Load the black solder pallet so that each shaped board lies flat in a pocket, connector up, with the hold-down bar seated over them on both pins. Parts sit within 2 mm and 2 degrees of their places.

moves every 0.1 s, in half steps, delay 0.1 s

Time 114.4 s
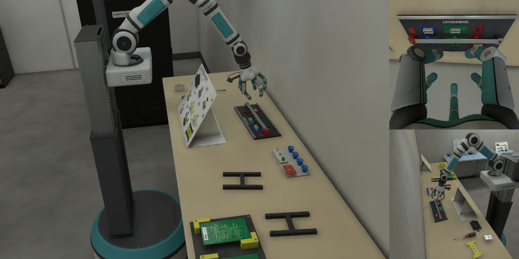C530 R570694693540591503563470572080t500452647i545485647m528539647r472539647l454485647e481556686

R473464496504500459500
R477478495504500462500
R480488495501500467500
R484496496500500475500
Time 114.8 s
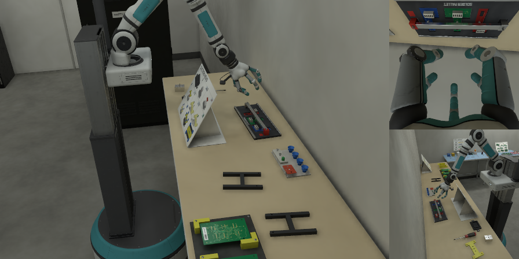C530 R566688692564577504552452571080t500452647i546485647m528539647r472539647l454485647e476551686

R489498497503500480500
R491500497503500486500
R494500497501500487500
R496500499501500490500
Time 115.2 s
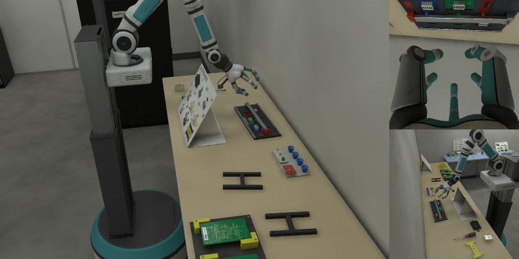C530 R565688692573568505546446570080t500452647i546485647m528539647r472539647l454485647e477552686

R497498500500500494500
R499498499
hold
hold
R497498497
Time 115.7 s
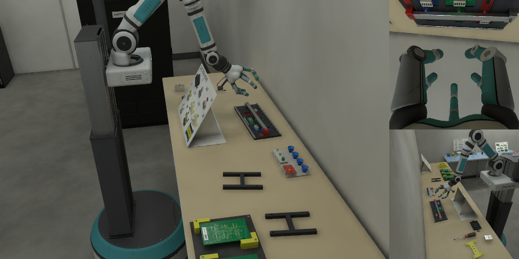C530 R565688692575566505544445570080t500452647i546485647m528539647r472539647l454485647e477553686

R501504490499502501500t500497500i503499500m502502500r498502500l497499500
R507512476497502506500t500493500i506498500m504505500r496505500l494498500
R515528459496502510500t500490500i509497500m505508500r494508500l491497500
R524546439493504516500t500490500i510497500m505508500r494508500l491497500
R529560428492506520500i507498500
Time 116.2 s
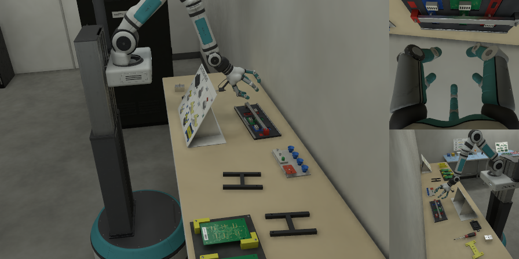C530 R567693686571571502548449571094t500444647i552483647m532544647r468544647l448483647e482557682

R529568425492504520500r498503500
R526570430492504520500m501501500
R524568436493502518500
R521562448496502516500
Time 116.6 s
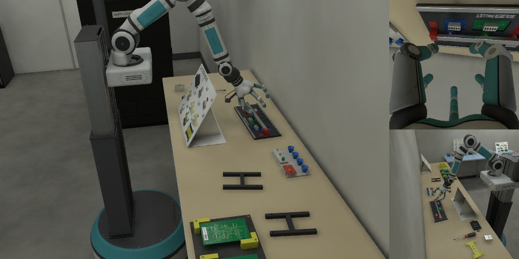C530 R573708671559580496557462572104t500440647i557481647m535548647r465548647l444482647e491568676

R515558456497502511500
R511550469497502509500
R504540479
R501528490499500501500
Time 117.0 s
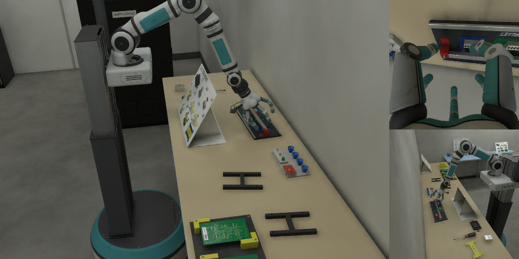C530 R577721662552585493561468572104t500440647i557481647m535548647r465548647l443481647e496578672

R499520496
R499514499500500500500
R499510499
R499504499
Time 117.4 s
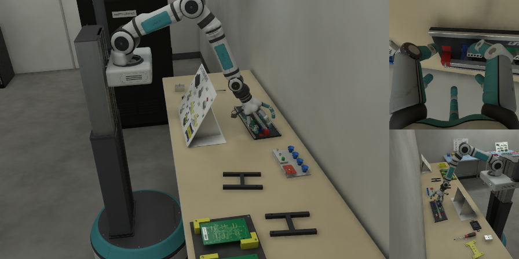C530 R577725661552585493561469573104t500440647i557481647m535548647r465548647l443481647e498581671

hold
R497498500
hold
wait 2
R503498500
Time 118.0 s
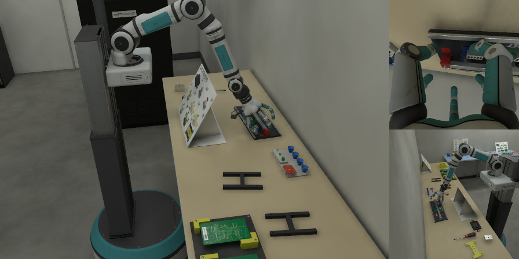C530 R577726661552585493561469573104t500440647i557481647m535548647r465548647l443481647e498582671

R508498500
R510500501
R507500501
R503498500
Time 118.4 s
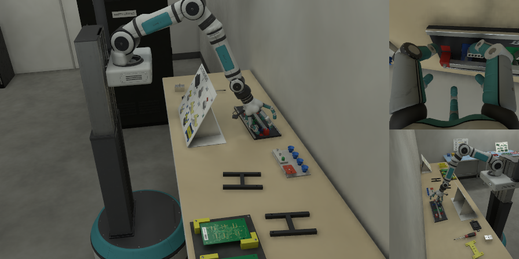C530 R579726662552585493561469572104t500440647i557481647m535548647r465548647l443481647e498583672

R501498501
R500500500
hold
R497498497
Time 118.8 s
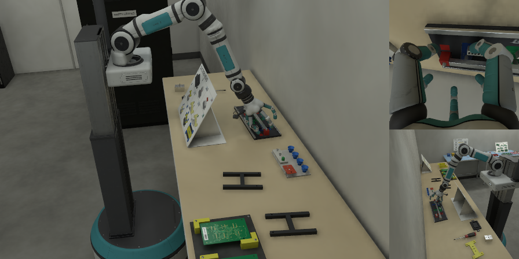C530 R579726662552585493561469573104t500440647i557481647m535548647r465548647l443481647e499583672

R496498499
R496498499i500501500
hold
hold
R493492499
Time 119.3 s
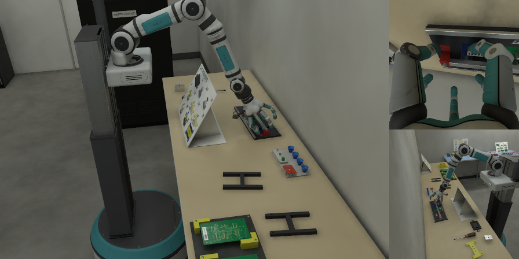C530 R579726662552585493561469573104t500440647i558482647m535548647r465548647l443481647e499583672

R493484499
R494472500501500501500
R497462506501500504500t500502500i498500500m499499500r501499500l501501500
R497460517503500508500t500505500i495501500m497496500r503496500l505502500
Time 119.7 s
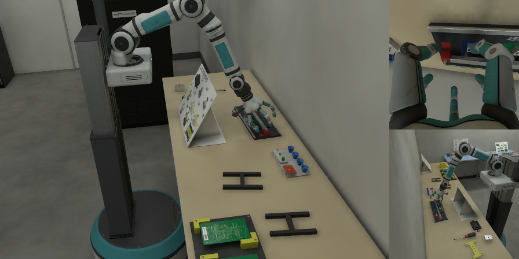C530 R578721662551586494562469572103t500440647i557482647m535548647r465548647l444482647e496578672

R497466531504500516500t500508500i492502500m495493500r505493500l508503500
R498478545504498521500t500510500i490503500m494491500r507491500l510503500
R498490554506498525500t500511500i489504500m493490500r507490500l511503500
R498502562506498531500t500512500i489504500m493490500r507490500l512504500
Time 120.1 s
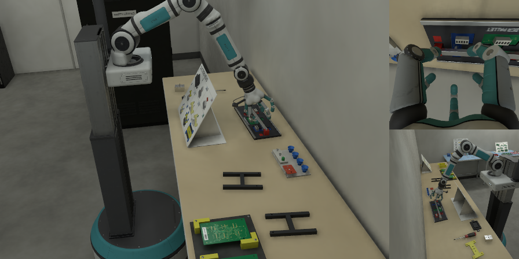C530 R577716671538593497565476572082t500451647i548484647m529540647r471540647l453485647e495575677

R498510568506498534500t500508500m496494500r504494500l507502500
R496516569503498534500t500505499i494502499m496495499r504495499l506502499
R498518565502500533500t500501500i499500500m499499500r501499500l501501500
R496520555500500528500t500503500i497501500m498497500r502498500l503501500
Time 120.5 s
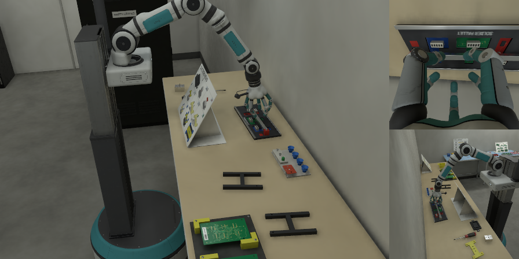C530 R576720686513599500569491572066t500459646i540487646m524533646r476533646l461487647e499582684

R496518544500500523500t500503499i496501499m498497499r502497499l504501499
R497514531502498516500t500507498i490503497m494492497r506492497l510503497
R499510518501498510500t500501500i498501500m500499500r501499500l501500500
Rt500502500i497501500m498497500r502498500l503501500
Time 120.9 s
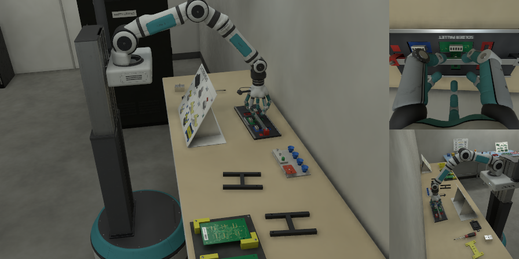C530 R576724694500600500569500573054t500464645i534489645m520528645r480528645l467489645e502590688

Rt500498502i503499502m502503502r498503502l496499502
R497498497t500498501
hold
Rt500499500
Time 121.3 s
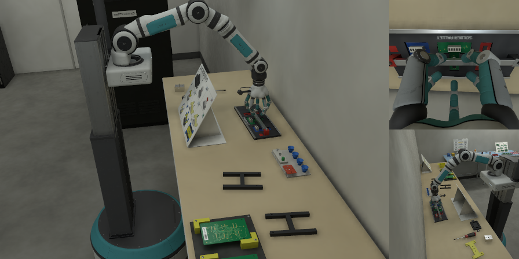C530 R576724694500600500569500573061t500461647i536488647m523531647r478531647l464488647e502591688

Rm501501500
R499498499
hold
R499500499t500501500i499500500m500499500l501500500
R499512499
R499522499t500502500i498501500m499498500r501498500l502501500
R499526499t500503499i496501499m497497499r503496499l505501499
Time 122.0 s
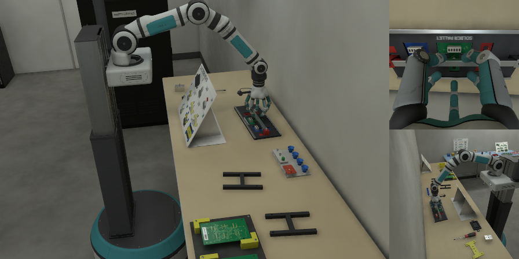C530 R576727694500600500569500573059t500462647i535488647m522530647r478531647l464488647e503593688

R499524499t500507498i491503497m494493497r506492497l509503497
R497518497t500503500i498501500m498498500r501498500l502501500
R500508497t500502500i498501500m498498500r501498500l503501500
R499504499t500505499i494502498m496494498r504495498l507502498
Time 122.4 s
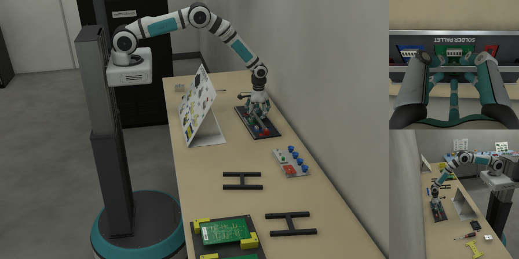C530 R576731694500600500569500573049t500467646i531490646m519526646r481526646l469490646e504596688

Rt500499501i502499501m501501501r499502501l498499501
R497498497t500498501
Rt500499501i502499502m501502502r498502502l497499502
Rt500502499i498501499m499498499r501498499l503501499
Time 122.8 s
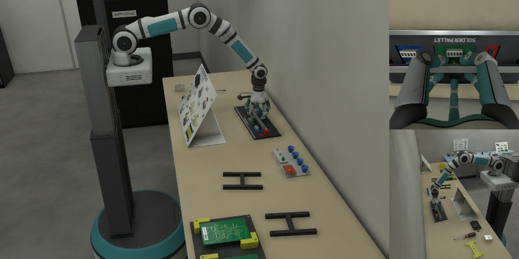C530 R576731694500600500569500573050t500467647i531490647m519526647r481527646l469490647e504596688

Rt500507498i492503497m495493497r505493497l509503497
R497498500t500501500i499500500m500499500r501500500l501500500
Rt500502499i496501499m498497499r502497499l503501499
R496498499t500505499i493502498m496494498r504494498l507502498
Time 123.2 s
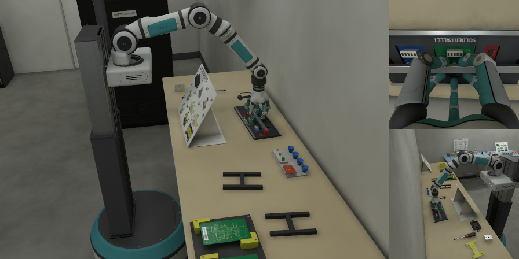C530 R576731694500600500569500573042t500470646i527491646m517523645r483524645l473491646e504596688

Rt500509497i487504495m492489495r508489495l513504495
Rt500508497i489504495m493490495l512504495
Rt500508497i489505495m495491496r505493497l510502496
Rm499493498l507498498
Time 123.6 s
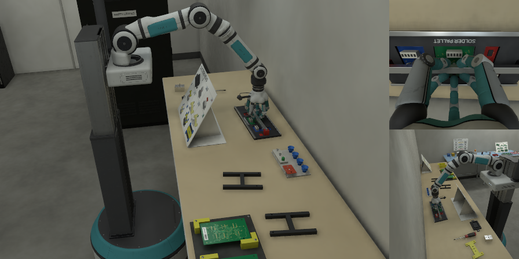C530 R575731694500600500569500573024t500476644i522492644m509517642r490513641l481497643e504596688

R497496497t500507498i490505496m501493499l506496499
Rt500506498i492505497m503494499r500500501l505495499
Rt500504499i494504498m504495500r498502502l503494500
R496494499t500504498i494505497
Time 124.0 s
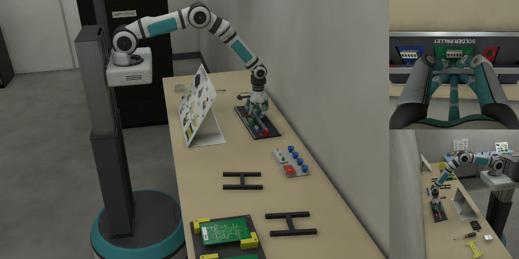C530 R575731694500600500569500573023t500477645i521492645m509517643r491512641l481497643e503596688

R496492499m504495500l503493500
R497490497t500507497i492506496m504493499r501500500l505494499
R497488497
Rt500508497i490507495m503491498r502497499l507494498
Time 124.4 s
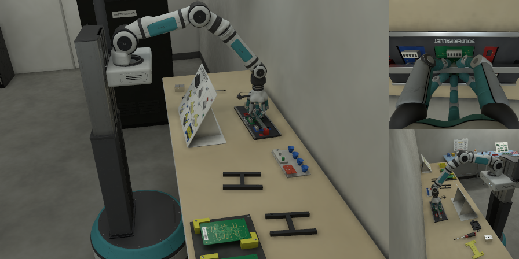C530 R575730694500600500569500573024t500477645i521492645m509518644r491513642l481497644e503595688

R499492499t500509496i488507493m502489496r502496498l508493497
R499498499i487508493r502496498l509493497
R499502499t500510496i486508493m501488496l510493497
R497506497t500509496i489508493m503490497r500500501l507492498
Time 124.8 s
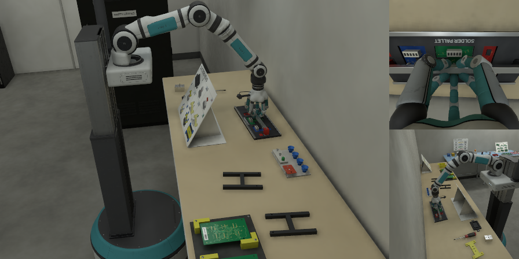C530 R575730694500600500569500573020t500477645i520492645m509517644r493509640l481497644e503595688

R499504499t500508497i490508495m505492499r499502502l506492499
R499502499t500507497i491508495r498503502l505492499
R499500499t500508496i490509494m504491498r500501500l507492498
Ri491508494m505492498r499501500l505492498
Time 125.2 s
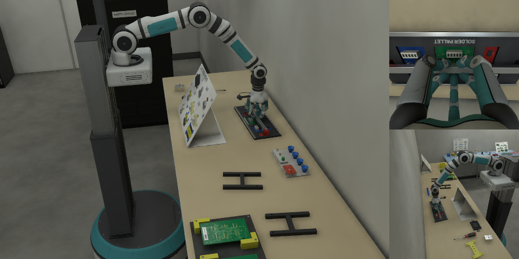C530 R575731694500600500569500573022t500477645i521492645m509517644r491512642l481497644e503596688

hold
R497500497
Rl506492499
Rt499507497i493508496l505492499
hold
Rt500505498i494505497m503494499l504495500
R499498499t500502499i498502499m501498500l501498500
Rt500500499i500500499m501500500l499500500
R500496500t500499500i501500500m501500500r499501500
R501494499t500501500i499501500m501499500r500501500l500499500
R501494499500502500500t500501500i500501500m501500500
R501492499t500499499i501500499m502501500r499501500l499498500
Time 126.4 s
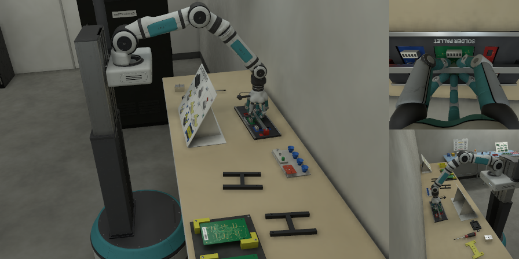C530 R576731694500600500569500572024t500476646i522491646m509519644r491512642l480498644e503596688

Rt500495499i505499499m505505500r496505501l494496500
R500490500t500498500i502501500m505502501r497504502l496496501
R499488499t500496500i505500500m504504501r496506502l494496501
R499484499t500497501i504499501m504503501r495506503l495497501
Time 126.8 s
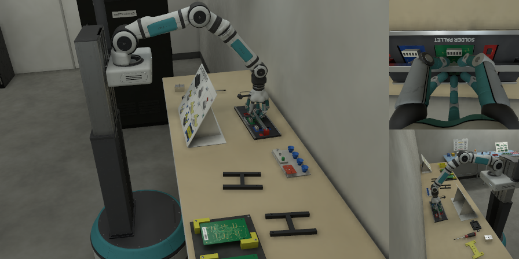C530 R576729694500600500569500572033t500472646i525491645m513521645r488516643l476494645e503595688

R497464497t500493501i507498501m506506501r493510503l493496501
R497438497500500497500t500491501i509497501m508508501r492511502l491496501
R491416497501500487500t500489500i511497501m508509501r491512501l489495501
R486406497501500479500t500489500i512496501m508510501r492512501l488496501
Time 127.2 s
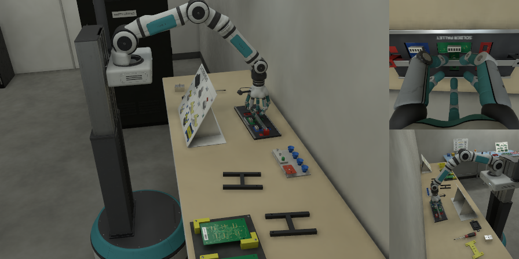C530 R576720694502600500569499572052t500464647i533489646m520528646r481526646l468490646e499584688

R480404497501500470500t500489500i511496500m508510500r492511501l488496500
R477408497504500465500t500493500
R473420496504498459500m503504500l495498500
R470434496502500458500i502500500
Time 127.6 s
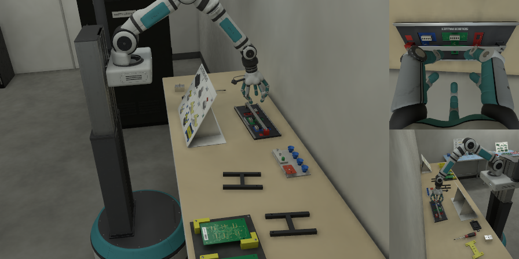C530 R573700694526597502567480572078t500453647i545485646m528538646r473538647l456486646e486561687

R470448496504500459500
R472458497504500459500
R474474495503500460500
R479486496501500465500
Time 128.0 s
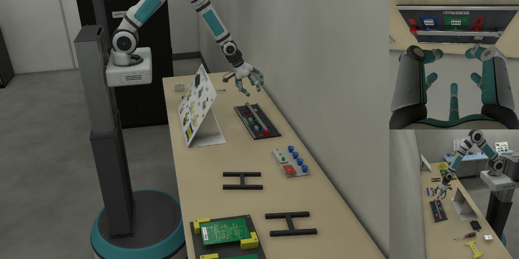C530 R567689693555584504557459571080t500452646i546485646m528539647r472539647l454485647e476551686

R483494497503500472500
R487498499503500477500
R490500496501500482500
R493498496500500486500
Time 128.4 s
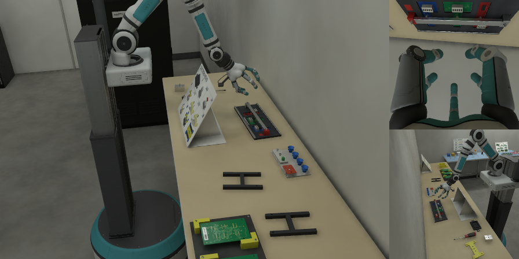C530 R565688693570571505548448571080t500452646i546485646m528539647r472539647l454485647e476552686

R494498497501500490500
R497500500501500493500
hold
hold
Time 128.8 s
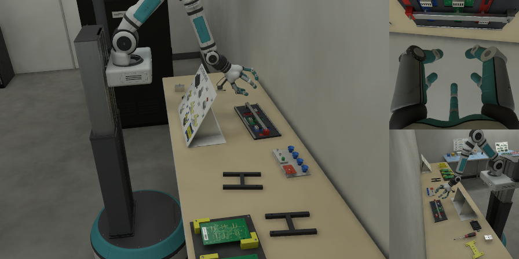C530 R564688693575566505544444570080t500452646i546485646m528539647r472539647l454485647e478553687

hold
hold
R497498497
hold
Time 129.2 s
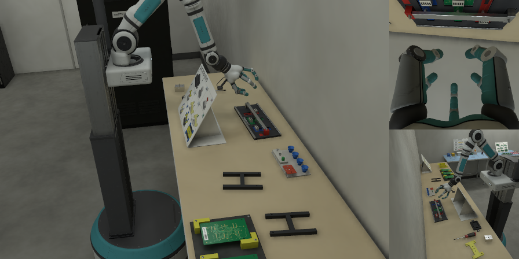C530 R564688693575566505544444570080t500452646i546485646m528539647r472539647l454485647e477553686

hold
hold
hold
hold
